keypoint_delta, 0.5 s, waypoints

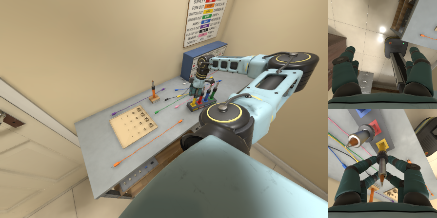R 193 485 539, -10 100 1, -6 0 -100, 17, tips 19 -16 130, 19 16 131, -19 5 127, -19 -5 127. L -433 291 -79, 0 100 0, 62 0 78, 112, tips 19 66 131, 19 -66 131, -19 -66 131, -19 66 131. Base. Head -52 50. Camera 619, 0 76 65, 100 0 0

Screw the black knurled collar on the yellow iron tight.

R501500503518500495493500530t500499500i500501500m500501500r500499500 L500500500 B500500500 E501500
